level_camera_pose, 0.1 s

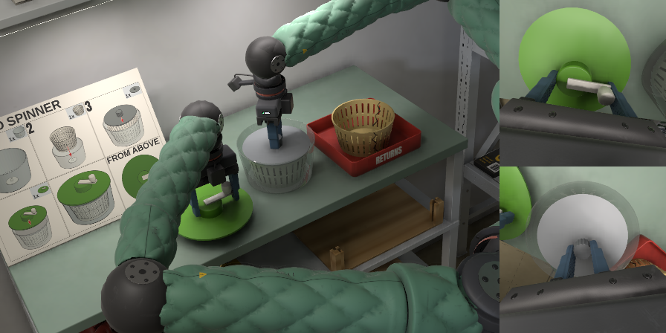R -52 999 1436, 1 100 0, 21 0 98, 26. L -192 1056 1300, 0 100 0, 89 0 47, 84. Camera 1963, -7 60 80, 99 11 0
R487750609501600500521500598026 L452764575500600500589500547084

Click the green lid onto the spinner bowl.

R487750609500600499521501598057 L452764575500600500589500547074
